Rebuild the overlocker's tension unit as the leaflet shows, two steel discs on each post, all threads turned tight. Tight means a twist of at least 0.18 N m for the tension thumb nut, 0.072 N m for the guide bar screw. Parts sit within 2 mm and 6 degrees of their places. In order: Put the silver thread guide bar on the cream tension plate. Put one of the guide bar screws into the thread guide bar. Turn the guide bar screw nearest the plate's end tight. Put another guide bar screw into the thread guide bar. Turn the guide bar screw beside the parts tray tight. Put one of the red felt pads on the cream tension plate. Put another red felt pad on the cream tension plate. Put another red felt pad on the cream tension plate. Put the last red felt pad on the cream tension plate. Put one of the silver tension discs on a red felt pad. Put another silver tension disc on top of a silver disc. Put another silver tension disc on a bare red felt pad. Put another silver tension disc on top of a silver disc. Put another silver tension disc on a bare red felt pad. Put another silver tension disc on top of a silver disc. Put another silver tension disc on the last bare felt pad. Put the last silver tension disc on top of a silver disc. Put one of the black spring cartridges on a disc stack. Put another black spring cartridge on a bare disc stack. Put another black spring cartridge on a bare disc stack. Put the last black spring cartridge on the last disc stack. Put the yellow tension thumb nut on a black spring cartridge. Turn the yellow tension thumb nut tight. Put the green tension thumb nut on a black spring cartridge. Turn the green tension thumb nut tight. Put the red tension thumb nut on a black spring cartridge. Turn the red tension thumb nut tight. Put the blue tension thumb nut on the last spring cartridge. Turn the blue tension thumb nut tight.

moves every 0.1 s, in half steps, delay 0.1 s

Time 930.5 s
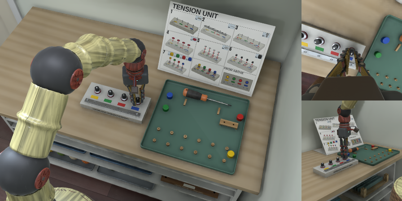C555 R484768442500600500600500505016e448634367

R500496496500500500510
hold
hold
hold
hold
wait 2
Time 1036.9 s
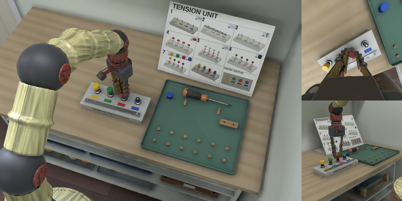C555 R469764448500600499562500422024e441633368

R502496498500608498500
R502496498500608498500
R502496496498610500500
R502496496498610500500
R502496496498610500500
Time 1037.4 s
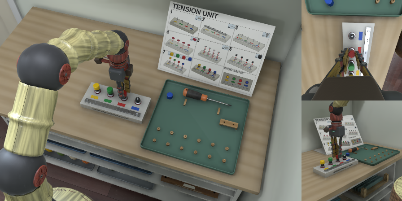C555 R469764448500600500464500407024e441633367

R502496496498610500500
R502496498498610500500
R502496498498610500500
R500496498498602502510
R500496498498564502509
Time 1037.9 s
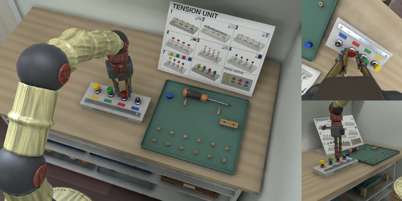C555 R469764449500600500401500484024e441633367

hold
hold
hold
hold
R502498496500500500500
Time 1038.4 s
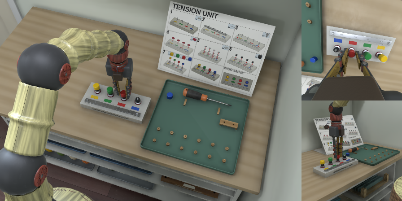C555 R469764449500600500401500512030e441633368

hold
hold
hold
R500496498500454500500
R500496496500406500500
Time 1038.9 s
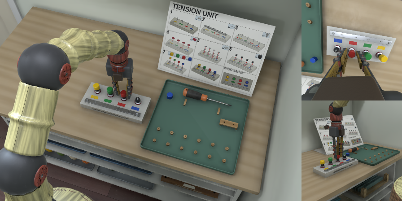C555 R469765449500600500400500507033e441633368

R500496496502390500500
R500496496502390500500
R500496496500390500500
R500496496500390500500
R502496496500390500500
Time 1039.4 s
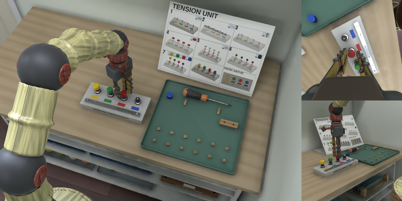C555 R469764448500600500442500418033e441633368

R502496496500390500500
R502496498500390500500
R500496498500390500500
R500498498500390502500
R502498498500390502500
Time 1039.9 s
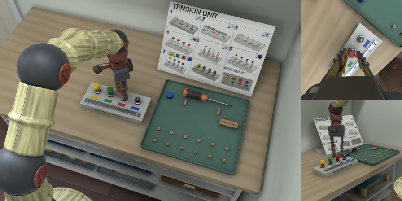C555 R469764448501600499532499405033e441633368

R502496498502392500500
R502496498502392500500
R500496498500390500500
R500496498500390500500
R500496498502390500500
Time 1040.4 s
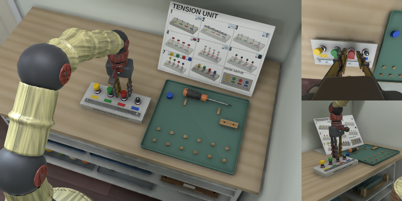C555 R470764448500600499599500490033e441633368

R500496498502390500500
R500496498502390500500
R500498498500390500500
R500498498500390500500
R500496498502390500500
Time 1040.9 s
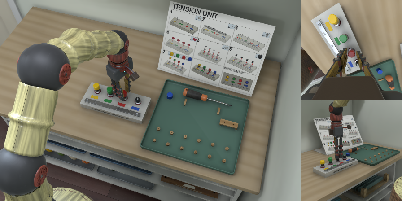C555 R469764449500600500559500581033e441633368

R500496498502390500500
R500496496502390500500
R500496498502390500500
R500496498500390500500
R500498496500390500500
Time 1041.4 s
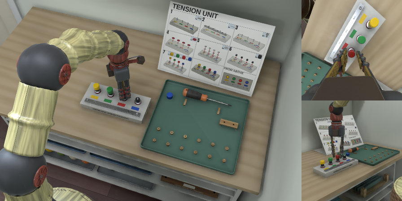C555 R469764449500600500460499592033e441633367

R500498496502398500483
R500496496502438500500
R500494498500490500500
R500496498500546500500
R502498498500588500500
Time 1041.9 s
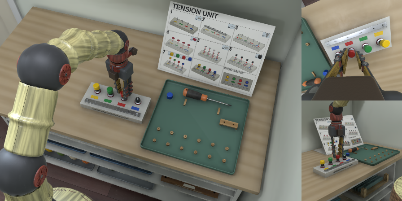C555 R469764449500600500420500560027e441633367

R500498498500608500500
R500498498500610500500
R502498498500610500500
R502498498498610500500
R502498498498610500500
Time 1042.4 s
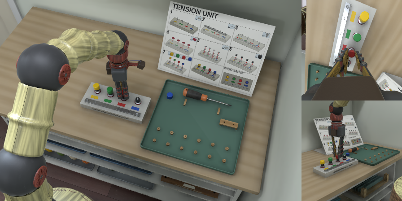C555 R469764449500600501508499600024e441633367

R502498498500610500500
R502498498500610500500
R502498498498610502500
R502498498500610502500
R502498498500610500500
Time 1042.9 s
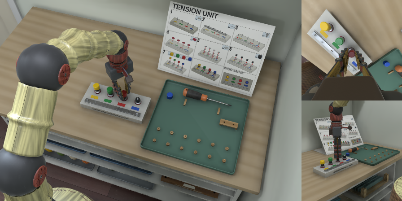C555 R469764448501600500590499544024e441633367

R502498498500610500500
R502498498500610500500
R502498498500610502500
R502498496500610502500
R502498496500610500500
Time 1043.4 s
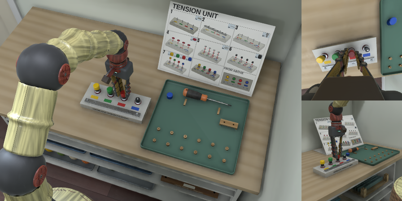C555 R469764448501600500583499445024e441633368

R502498496500610500500
R502498496500610500500
R502498496500610500500
R502498496500610502500
R502498496500610502500
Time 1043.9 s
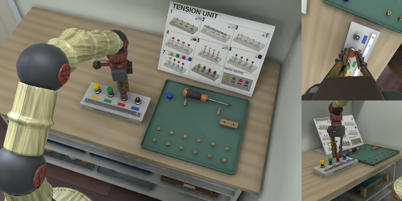C555 R469764448500600500494500400024e441633368

R502498496500610500500
R500498496498608500500
R500498496498608500500
R500498496498610500500
R500498496498610500500
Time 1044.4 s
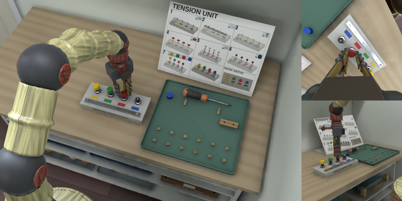C555 R469764448500600500411500454024e441633367

R500498496498602500510
R500498496498564500509
hold
hold
R500498498
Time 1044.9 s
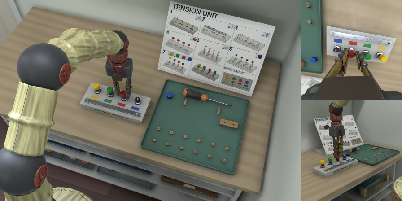C555 R469765448500600500401500512026e441633367

hold
hold
hold
hold
R500496496502456500500
R502496496502410500500
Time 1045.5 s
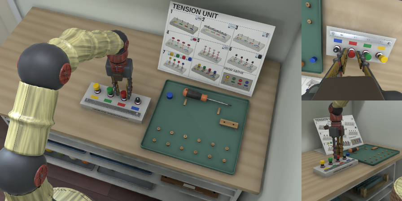C555 R469765448500600499401500511033e441633368

R502494496500392500500
R502496498500392500500
R500496498500392502500
R500496496500392502500
R502496496502392500500
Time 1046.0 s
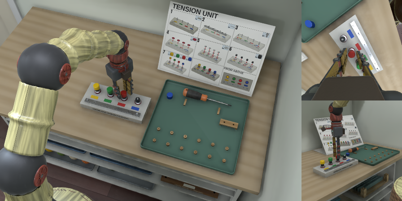C555 R469765448500600499433499426033e441633368

R502496496502392500500
R502496498500392500500
R502496498500392500500
R502498498500392500500
R500496498502392500500
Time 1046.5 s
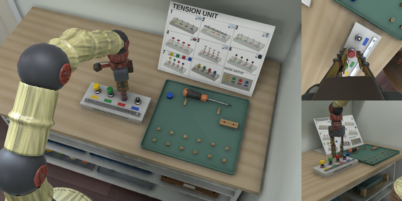C555 R469765448500600499529499404033e441633368

R500496498502392500500
R500496498500392500500
R502498498500392500500
R502498498502394500500
R500496498502394500500
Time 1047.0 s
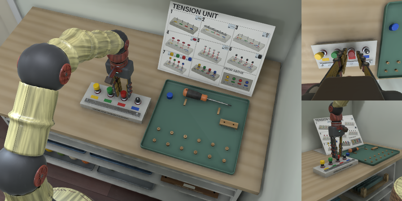C555 R470765448500600500597500475033e441633368

R500494498500392500500
R500496498500392500500
R500498498502400500484
R500498498502440500500
R500496498500490500500
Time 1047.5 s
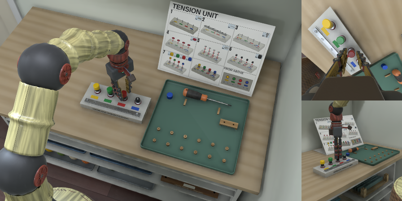C555 R470765449500600500574500567033e441633368

R500496498500548500500
R502496498500592500500
R502496496500612500500
R502496498500618500500
R502496496500618500500
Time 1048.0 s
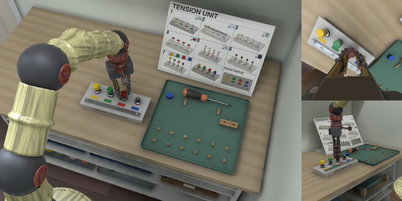C555 R469765448500600500597500525024e441633368

R502496496500616500500
R502496496498616500500
R502496496498616500500
R502496496500616500500
R502496496500616500500
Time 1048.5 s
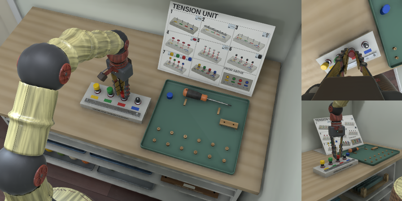C555 R469765448500600499565500424024e441633368

R500496496500616500500
R500496496500616500500
R500496496500616500500
R500496496498610500490
R502496496500574500500
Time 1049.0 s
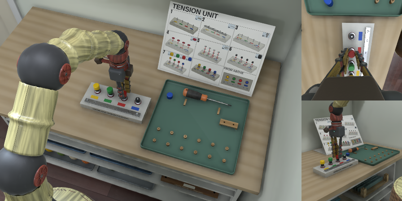C555 R469765448500600500463500407024e441633368

R502496496500534500500
R502496496500524500500
R502496496500530500500
R502496496500522500500
hold
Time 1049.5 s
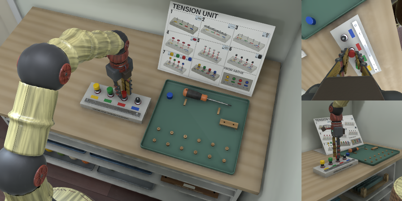C555 R469765449500600500428500431024e441633367

hold
hold
hold
R502496496498502500511
hold
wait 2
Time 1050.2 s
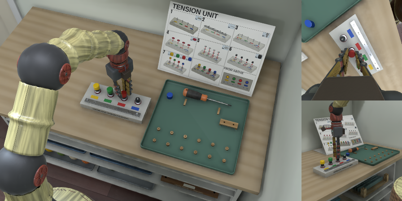C555 R469765449499600500425500433024e441633368

hold
hold
R500486498
R502464498
R508456497502482500500
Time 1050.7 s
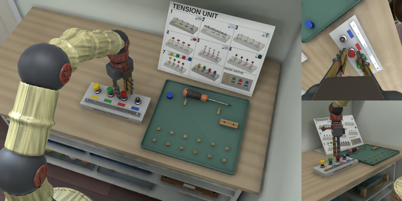C555 R469764448499600499425499434035e441633367

R518468499502450500500
R526484498500430500500
R530494502500424500500
R530498502500424500500
R530498500500424500500
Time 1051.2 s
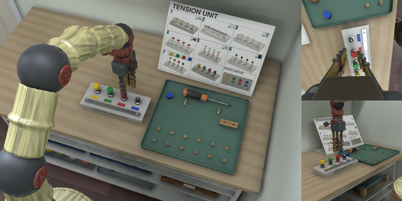C555 R474758449499600500463500407035e442631366

R530496500502422500500
R530494500502422500500
R530496500500424498500
R532498500500424498500
R530498500502424500500
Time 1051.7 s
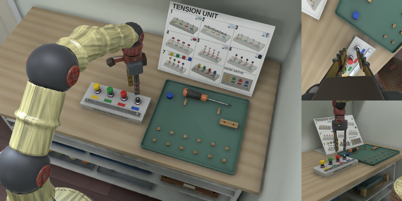C555 R483757450500600499534500406035e446633367

R530496500502424500500
R530496500500424500500
R530496500500422500500
R530498502502422500500
R530496502502424498500
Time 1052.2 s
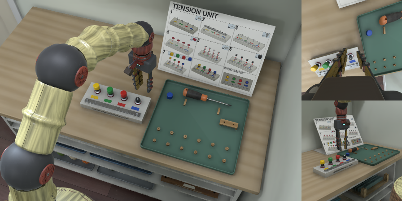C555 R491758450499600499588500453035e450635369

R532496500500424498500
R530496500500424500500
R530498500502424500500
R530496502502424500500
R530496500500424498500
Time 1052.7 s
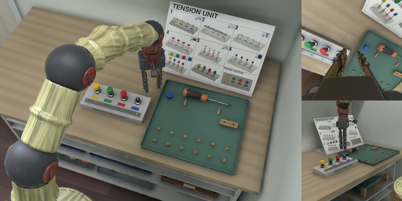C555 R499758451500600500597500523035e454637370

R530498500500422498500
R530500500502422500500
R530500500502424500500
R530504500502424500500
R528506502502424500500
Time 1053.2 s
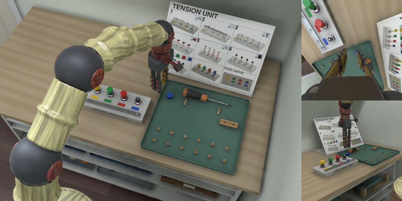C555 R508758452500600500557500582035e459639372

R526510500500424498500
R524514498500424498500
R520516501502424500500
R514522499502422500500
R508524497502438498500
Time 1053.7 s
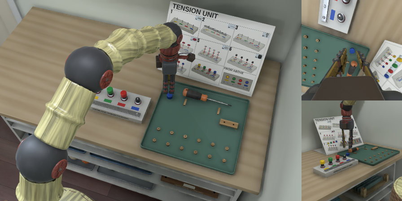C555 R515762453500600500488500599035e463643374

R504520498500468498500
R502512498500490500500
hold
hold
R500496496
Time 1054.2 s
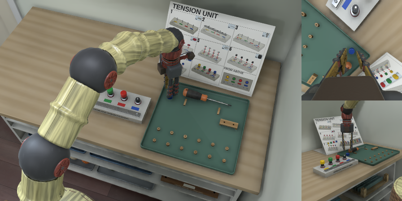C555 R516768453500600500459500591035e464646376

hold
hold
R502512498
R502526498
R502532498
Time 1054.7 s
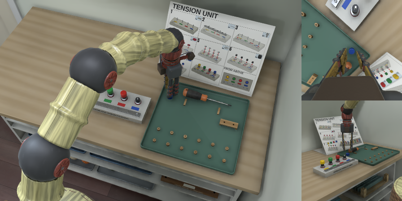C555 R516768453500600500460500592035e465646376

R502526500
R502520498
R500512496
R500504496
hold
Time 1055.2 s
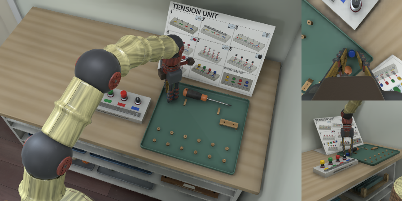C555 R516776453500600500460500592035e466650379

hold
R500496498500500500482
hold
hold
hold
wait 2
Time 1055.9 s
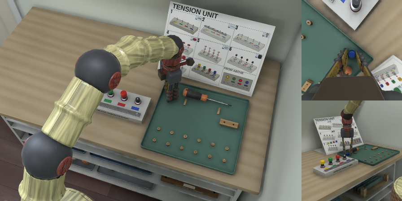C555 R516776453500600500460500592026e466650379

hold
hold
hold
R500496498502500500504
hold
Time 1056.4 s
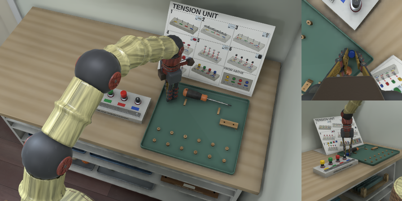C555 R516776453500600500460500592024e466650379

R502496496500500500500
hold
hold
R500496498
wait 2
R500476498
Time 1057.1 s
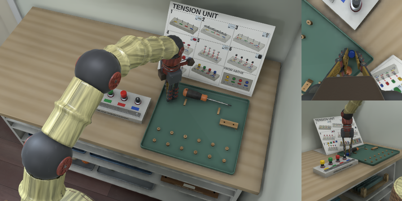C555 R516776453500600500460500592024e466650378

R500454498500498500500
R500430498500490500500
R494422494500482500500
R463430487500474502500
R430454477500470502500
